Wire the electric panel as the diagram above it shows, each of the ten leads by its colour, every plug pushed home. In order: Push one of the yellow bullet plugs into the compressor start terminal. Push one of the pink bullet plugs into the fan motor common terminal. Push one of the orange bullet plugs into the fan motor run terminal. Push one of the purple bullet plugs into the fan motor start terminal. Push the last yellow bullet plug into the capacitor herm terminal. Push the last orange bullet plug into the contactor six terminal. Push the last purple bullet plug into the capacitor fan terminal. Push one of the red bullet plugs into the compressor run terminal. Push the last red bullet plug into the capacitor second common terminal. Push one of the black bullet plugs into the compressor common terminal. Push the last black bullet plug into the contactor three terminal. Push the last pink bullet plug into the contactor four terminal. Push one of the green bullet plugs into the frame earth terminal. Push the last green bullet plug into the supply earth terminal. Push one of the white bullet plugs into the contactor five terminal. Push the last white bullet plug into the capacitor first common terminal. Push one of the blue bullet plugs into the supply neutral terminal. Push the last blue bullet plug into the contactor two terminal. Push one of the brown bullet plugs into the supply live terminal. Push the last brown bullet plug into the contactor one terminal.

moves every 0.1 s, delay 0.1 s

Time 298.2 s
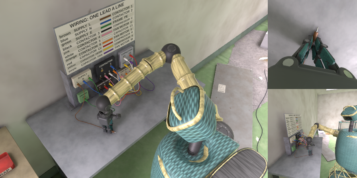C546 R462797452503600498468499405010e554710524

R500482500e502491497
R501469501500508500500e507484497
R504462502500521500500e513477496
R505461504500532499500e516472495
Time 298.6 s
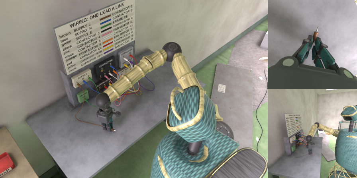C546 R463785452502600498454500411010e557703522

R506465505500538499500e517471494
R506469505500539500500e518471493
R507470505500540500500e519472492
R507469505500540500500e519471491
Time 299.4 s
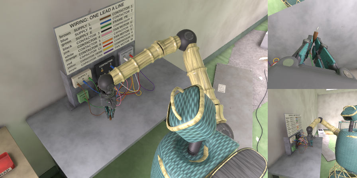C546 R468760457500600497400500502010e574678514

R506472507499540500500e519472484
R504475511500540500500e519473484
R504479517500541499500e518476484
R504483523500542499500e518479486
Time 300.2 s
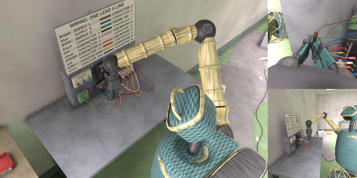C546 R472744475497600499473501596010e590659502

R502497542501545499500e508486487
R503498543500545499500e505486486
R503498543500545500500e503487486
R498499543501540500500e496490489
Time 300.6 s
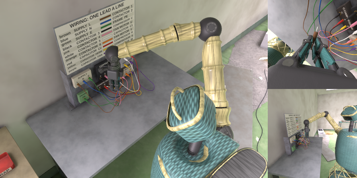C546 R474743494497600500540501592010e592654497

R490503542501532500500e486496494
R484507537501522500500e480502499
R482509528501510500500e479507504
R486506516501502500500
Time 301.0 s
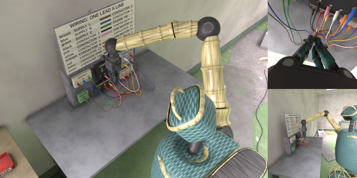C546 R469745513498600502574500567010e585655497

R493502506
R498501500
R499500499
R499500499
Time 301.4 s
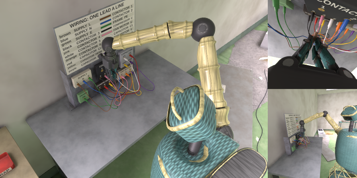C546 R467745514498600503574500567010e583655497

hold
R499500500
R493501505501500501500
R487502509502500502500
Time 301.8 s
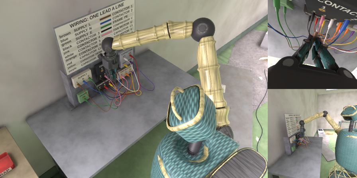C546 R466746514498600503574500567010e582656497

R487501510
R491500508
R494499507
R495500506
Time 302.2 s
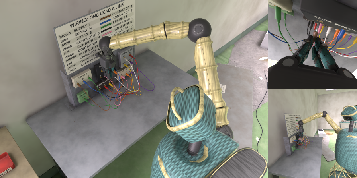C546 R462746519496600504574500567010e578657498

R493500505e495505504
R493500505
hold
hold
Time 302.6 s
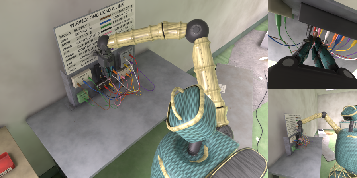C546 R459746521497600504574500567010e576658499

hold
R496499503501500501500
R494498506502500502500
R492498508
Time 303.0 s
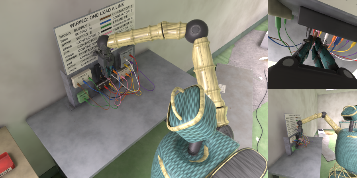C546 R458746522496600505574500567010e576659499

R492498508
hold
hold
R499499501
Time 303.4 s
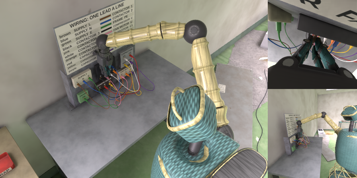C546 R457746523496600505574500567010e574659499

R501499499
R501499498
hold
R501499499
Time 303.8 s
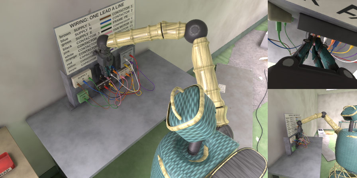C546 R458746523495600506574500567010e576658498

hold
R501499499500500500510
hold
hold
hold
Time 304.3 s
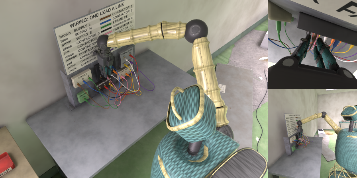C546 R458746522495600506574500567020e576658498

R500498499
R503488496
R508478490e512492494
R521477476e525486491
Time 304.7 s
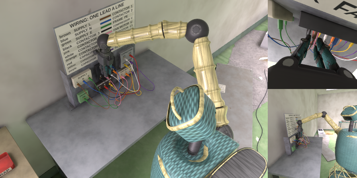C546 R459741521495600506574500567020e578656497

R533480465500500500540e535481487
R537471463499500499540e539479484
R535459467499500498540e538481483
R530449475498500498540e533484483
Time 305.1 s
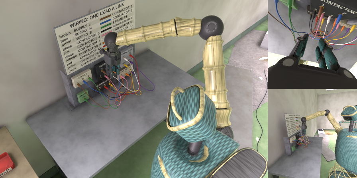C546 R474728506495600506574500567059e594648490

R527444480497500498521e528487483
R525441483497500497500e525488483
R525441483498500497500e522488484
R524443482498500497500e520489484
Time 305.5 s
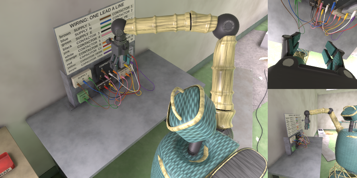C546 R485704498497600503574500567080e606642482

R523445483498500498500e517490484
R517456487498500498500e511493487
R512469491
R506485495
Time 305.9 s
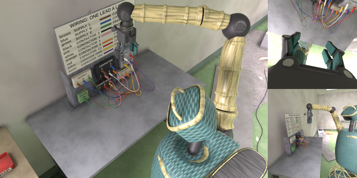C546 R493685492499600501574500567080e612639477

hold
R499500500
hold
hold
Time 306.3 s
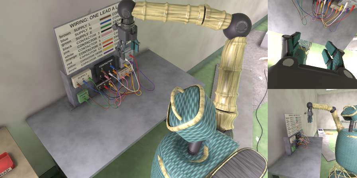C546 R493684491500600500574500567080e612638476

hold
hold
hold
hold
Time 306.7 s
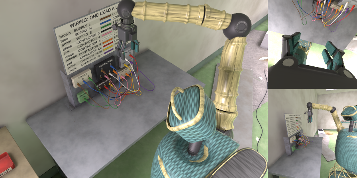C546 R493684491500600500574500567080e612638476

hold
hold
hold
hold
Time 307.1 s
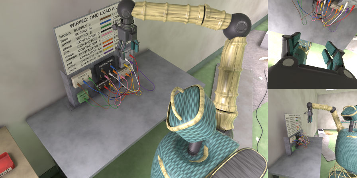C546 R493684491500600500574500567080e612638476

done
